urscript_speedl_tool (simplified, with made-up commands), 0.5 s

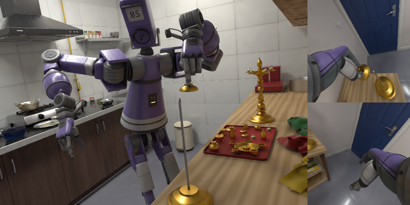R -353 333 892, 26 97 -2, -9 0 -100, 52, tips 15 1 124, 15 93 125, 7 43 75, -10 40 66. L 98 92 731, -9 100 -2, 11 3 99, 9, tips 15 -29 125, 15 -62 126, 7 -45 62, -10 -43 56. Base. Camera 505, -2 19 98, 99 12 0

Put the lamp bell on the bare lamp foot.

right: speedl(in_tool([0.000, 0.000, 0.000, 0.00, 0.00, 0.00]), a=5)
right: rq_move(117)
right: set_thumb([0.000, 0.000, 0.000])
right: set_index([0.000, 0.000, 0.000])
right: set_middle([0.000, 0.000, 0.000])
right: set_ring([0.000, 0.000, 0.000])
left: speedl(in_tool([0.052, -0.002, 0.024, 0.00, 0.00, 0.00]), a=5)
left: rq_move(255)
left: set_thumb([0.000, 0.000, 0.000])
left: set_index([0.000, 0.000, 0.000])
left: set_middle([0.000, 0.000, 0.000])
left: set_ring([0.000, 0.000, 0.000])
set_base([0.000, 0.000, 0.000])
